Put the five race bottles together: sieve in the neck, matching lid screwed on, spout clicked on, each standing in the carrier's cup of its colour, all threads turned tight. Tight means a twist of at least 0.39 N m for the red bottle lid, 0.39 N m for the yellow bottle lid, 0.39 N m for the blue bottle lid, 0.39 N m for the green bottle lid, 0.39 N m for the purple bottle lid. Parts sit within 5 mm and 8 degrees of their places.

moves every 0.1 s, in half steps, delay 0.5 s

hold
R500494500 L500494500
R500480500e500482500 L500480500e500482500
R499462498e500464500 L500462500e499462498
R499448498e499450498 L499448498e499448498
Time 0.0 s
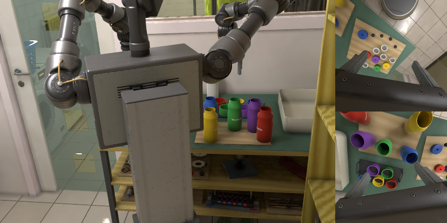C524 R566638645500600500404500473110e601547598 L455629623500600500404500474110e419526576

R499444498e499448498 L499444496e500448496
R499446498e499450498 L499446498e499452498
R500456500e501454502 L500456500e501456502
R500474500e501466504 L500474500e501466508
hold
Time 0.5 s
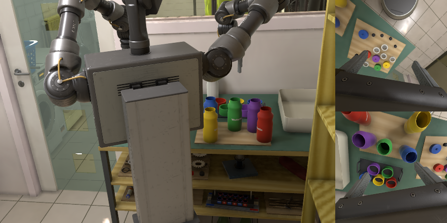C524 R566633645500600500404500473110e601541598 L455624623500600500404500474110e419520576

hold
R500500500
L500498500
hold
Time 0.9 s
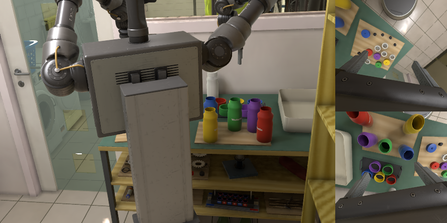C524 R566623644500600500404500473110e601532598 L455614622500600500404500474110e419511576

hold
B498500506
B496500516
B492500528
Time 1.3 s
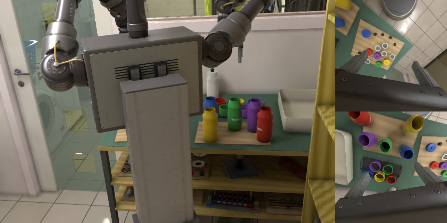C524 R566623645500600500404500473110e601532598 L455614623500600500404500474110e419511576

R495498498 L495498498 B489500539
B486499549
R495496498 B484499560
R496498500 L497500497 B482499567
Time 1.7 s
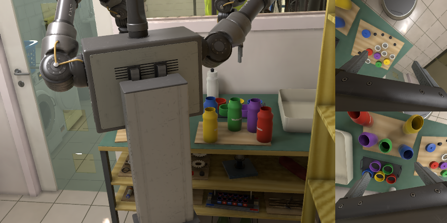C524 R565623645500600500404500473110e600532599 L454614622500600500404500473110e418511575

B480499573
L499500498 B478498578
B477498582
B477498582
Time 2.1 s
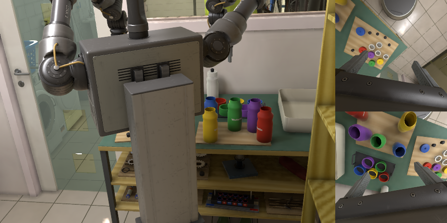C524 R550623650500600500408500461110e588532610 L443614614500600500408500461110e412511561

B477498582
R499498498 B478498580
B478498577
B480498572
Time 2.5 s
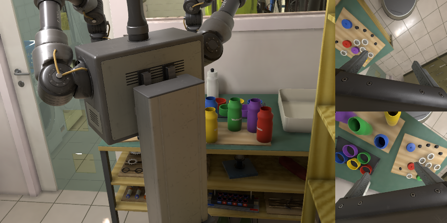C524 R521623654500600500418500442110e567532623 L424614595500600500418500443110e406511536

B482499564
B484499556
R503500501 B486499547
B489499539
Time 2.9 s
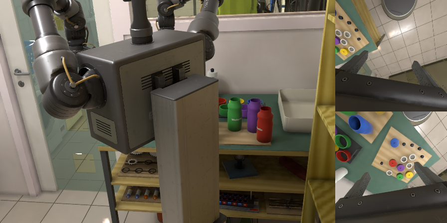C524 R490623650500600500434500425110e542532632 L409614571500600500434500425110e405510509

L501500504 B493499527
L501500504 B496500515
R503502503
L501500504
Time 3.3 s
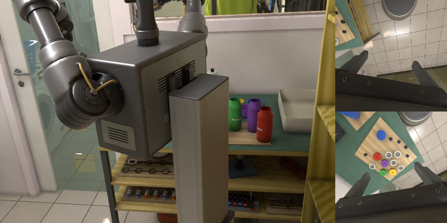C524 R467623643500600500449500414110e523531634 L403614550500600500448500414110e409510490

hold
hold
hold
hold
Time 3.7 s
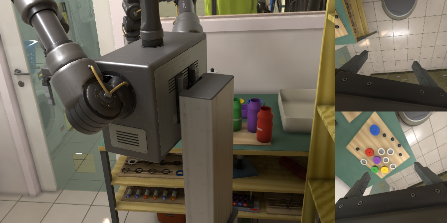C524 R460623639500600500455500411110e518532634 L401614542500600500454500411110e411511485

B502500500
B508500502
B518500505
B529500508
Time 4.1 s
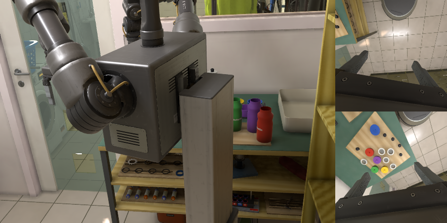C524 R460623640500600500454500411110e518532634 L402614543500600500454500411110e411511485

B538500511
B547501514
B555501516
B562501516
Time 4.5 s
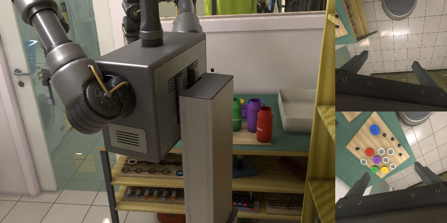C524 R459623640499600500455500411110e515532636 L401614543500600500454500411110e408511486

B566501516
B569501518
B571501518
B572501518
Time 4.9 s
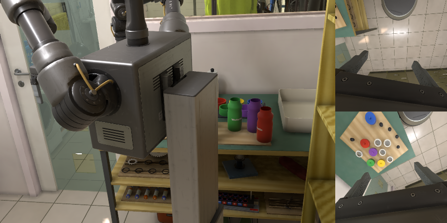C524 R439623646499600500457500409110e493532644 L383614548500600500457500410110e392511491

B570501518
B566501516
B562501515
B557501514
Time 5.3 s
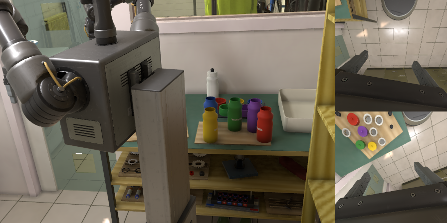C524 R407623655500600500462500408110e460532656 L356614555500600500462500408110e366511498

B548501512
B541501510
B532501507
B521500504
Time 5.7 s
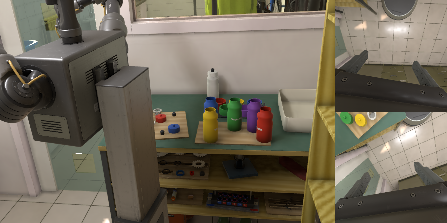C524 R372623663500600500466500406110e427532666 L326614560500600500466500406110e341511504

B510500501
B503500498
B500500492
B499500483
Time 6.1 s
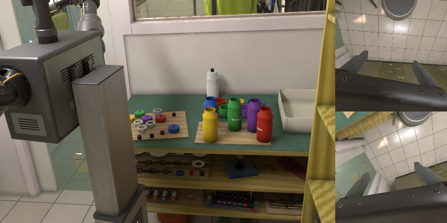C524 R348623667500600500470500405110e405532672 L306614562500600500470500405110e325511507

B499500474
R499502503 L497502503 B500500466
B501500459
R503500503 L501500504 B500500452
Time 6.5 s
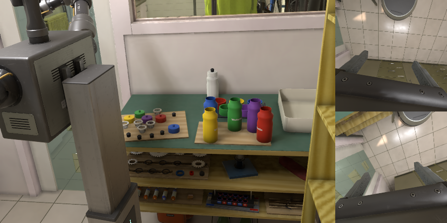C524 R344623668500600500470500405110e403532672 L302614563500600500470500405110e322511508

B500500446
B500500440
L504498499 B500500434
R502500499 B500500428
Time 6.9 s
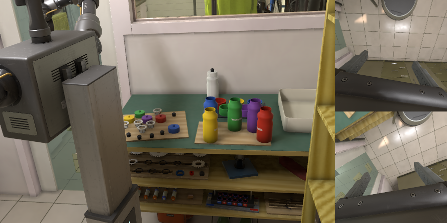C524 R356623672500600500463500407110e417532672 L306614571500600500462500407110e321511516

B500500424
B500500420
B500500417
B500500413
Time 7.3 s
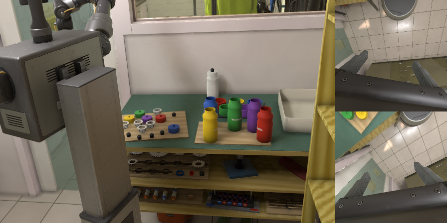C524 R381623679500600500448500414110e442532669 L316614587500600500448500414110e321511531

B500500412
B500500411
B500500412
B500500412
